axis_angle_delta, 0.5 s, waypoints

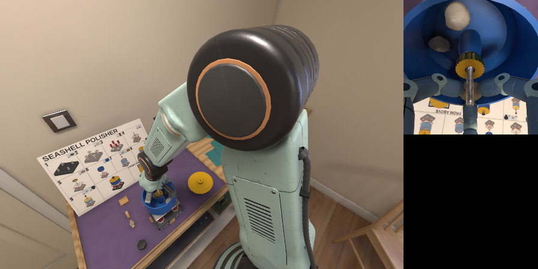R 417 89 1009, 32 9 -94, 22 96 17, 21, tips 0 -18 132, 17 9 132, -16 8 132. Base. Camera 35 154 1571, 58 -50 -64, -65 -76 0

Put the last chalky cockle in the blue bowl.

position: -0.1 0.0 0.0; rotation: -0.60 0.70 0.39 0.4; gripper: 2.1; thumb: 0.0 -0.1 0.0; index: 0.1 0.1 0.0; middle: -0.1 0.1 0.0
base: 0.0 0.0 0.0
